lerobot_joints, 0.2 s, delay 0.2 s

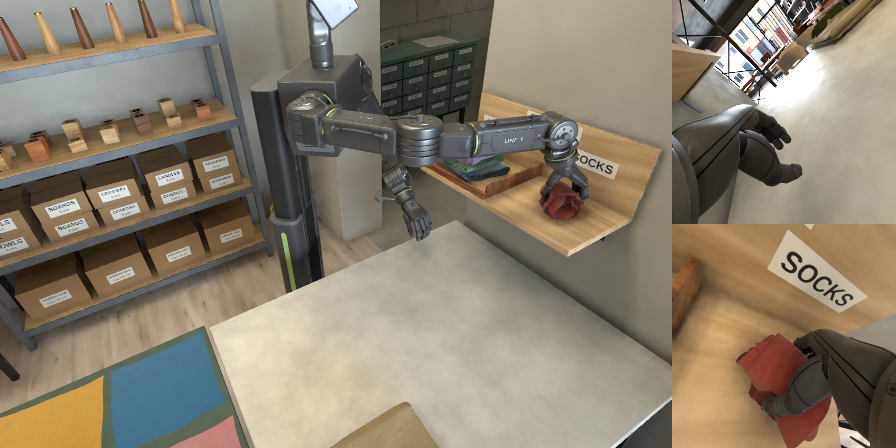R joints 92 24 -94 50 90 -64 6, 692 -181 338, -19 -7 -98, 92 33 -20, 51, tips 12 7 105, 18 70 105, 4 71 105, -11 72 102, -23 73 92. L joints 18 27 -75 112 -6 -45 40, 343 -68 92, 18 -20 -96, -64 71 -27, 29, tips 13 -18 105, 18 -60 106, 3 -60 105, -11 -62 102, -23 -62 92. Torso joints 830. Base. Camera 451 -1122 907, -27 76 -58, 96 28 -8
{"right_j1.pos": 91.9, "right_j2.pos": 24.4, "right_j3.pos": -93.9, "right_j4.pos": 49.9, "right_j5.pos": 90.4, "right_j6.pos": -63.5, "right_j7.pos": 6.5, "right_grip.pos": 63, "right_thumb_x.pos": 12.4, "right_thumb_y.pos": 7.4, "right_thumb_z.pos": 104.5, "right_index_x.pos": 17.5, "right_index_y.pos": 70.1, "right_index_z.pos": 105.4, "right_middle_x.pos": 3.6, "right_middle_y.pos": 71.3, "right_middle_z.pos": 105.1, "right_ring_x.pos": -10.7, "right_ring_y.pos": 71.8, "right_ring_z.pos": 102.4, "right_little_x.pos": -23.4, "right_little_y.pos": 72.8, "right_little_z.pos": 92.1, "left_j1.pos": 18.3, "left_j2.pos": 26.8, "left_j3.pos": -74.5, "left_j4.pos": 111.5, "left_j5.pos": -6.4, "left_j6.pos": -44.9, "left_j7.pos": 40.1, "left_grip.pos": 36, "left_thumb_x.pos": 12.6, "left_thumb_y.pos": -18.4, "left_thumb_z.pos": 104.7, "left_index_x.pos": 17.7, "left_index_y.pos": -60.4, "left_index_z.pos": 105.7, "left_middle_x.pos": 3.0, "left_middle_y.pos": -60.3, "left_middle_z.pos": 105.3, "left_ring_x.pos": -10.9, "left_ring_y.pos": -61.5, "left_ring_z.pos": 102.5, "left_little_x.pos": -23.4, "left_little_y.pos": -62.2, "left_little_z.pos": 91.7, "t1.pos": 830.3, "forward.pos": 0.0, "left.pos": 0.0, "turn_left.pos": 0.0}

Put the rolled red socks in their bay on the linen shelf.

{"right_j1.pos": 91.6, "right_j2.pos": 24.4, "right_j3.pos": -93.6, "right_j4.pos": 49.4, "right_j5.pos": 90.9, "right_j6.pos": -63.7, "right_j7.pos": 6.0, "right_grip.pos": 80, "right_thumb_x.pos": 12.4, "right_thumb_y.pos": 1.6, "right_thumb_z.pos": 104.5, "right_index_x.pos": 17.5, "right_index_y.pos": 80.6, "right_index_z.pos": 105.0, "right_middle_x.pos": 3.6, "right_middle_y.pos": 76.7, "right_middle_z.pos": 105.1, "right_ring_x.pos": -10.6, "right_ring_y.pos": 76.8, "right_ring_z.pos": 102.4, "right_little_x.pos": -23.4, "right_little_y.pos": 78.5, "right_little_z.pos": 91.1, "left_j1.pos": 18.4, "left_j2.pos": 26.8, "left_j3.pos": -74.5, "left_j4.pos": 111.4, "left_j5.pos": -6.3, "left_j6.pos": -44.8, "left_j7.pos": 40.1, "left_grip.pos": 36, "left_thumb_x.pos": 12.7, "left_thumb_y.pos": -18.2, "left_thumb_z.pos": 104.7, "left_index_x.pos": 17.7, "left_index_y.pos": -60.4, "left_index_z.pos": 105.7, "left_middle_x.pos": 3.0, "left_middle_y.pos": -60.3, "left_middle_z.pos": 105.3, "left_ring_x.pos": -10.9, "left_ring_y.pos": -61.6, "left_ring_z.pos": 102.4, "left_little_x.pos": -23.4, "left_little_y.pos": -62.4, "left_little_z.pos": 91.7, "t1.pos": 830.2, "forward.pos": 0.0, "left.pos": 0.0, "turn_left.pos": 0.0}
